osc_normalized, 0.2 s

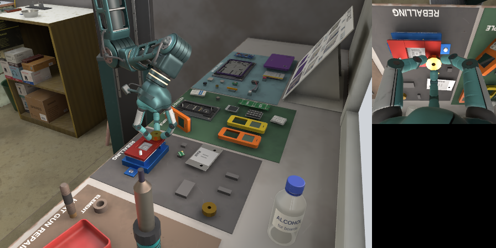R 309 153 66, 0 0 -100, -58 81 0, 31, tips 0 -26 150, 22 13 151, -18 11 149. Base. Camera 982 251 518, -85 -2 -53, -2 100 0

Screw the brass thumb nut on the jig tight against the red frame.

[0.010, 0.009, 0.073, 0.014, -0.028, 0.063, 0.62, 0.000, -0.007, -0.003, 0.006, 0.004, 0.000, 0.000, 0.000, 0.000, 0.000, 0.000, 0.000]
